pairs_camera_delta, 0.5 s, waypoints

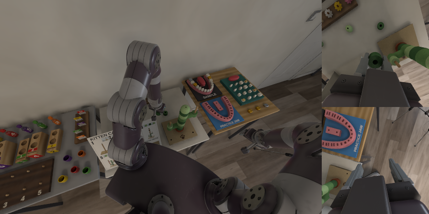R 492 175 667, 31 24 92, 71 58 -39, 78. L -17 33 828, 6 37 93, 94 29 -18, 38. Base. Head 25 57. Camera 951, 0 -55 -84

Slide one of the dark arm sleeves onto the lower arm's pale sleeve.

R: position x=+1 y=+0 z=+0 rotation rx=+0.1 ry=-0.1 rz=+0.0 | L: position x=+84 y=+45 z=-42 rotation rx=-0.6 ry=+9.5 rz=+13.5 grip=-10 | base forward=+0 left=+0 turn_left=+0.0
